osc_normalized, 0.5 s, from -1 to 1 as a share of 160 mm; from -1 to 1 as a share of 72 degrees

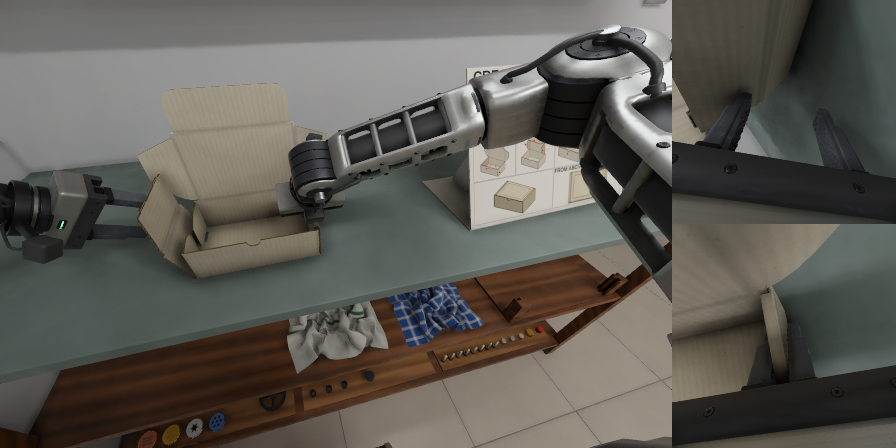R 542 -60 26, 60 1 -80, 1 -100 0, 9. L 528 222 74, 47 -62 -63, -3 70 -72, 63. Base. Camera 121 -19 365, 72 -17 -67, -23 -97 0

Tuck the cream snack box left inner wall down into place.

[0.000, 0.000, 0.000, 0.000, 0.000, 0.000, 0.88, 0.007, -0.312, 0.039, -0.051, 0.004, -0.009, -0.20, 0.000, 0.000, 0.000]
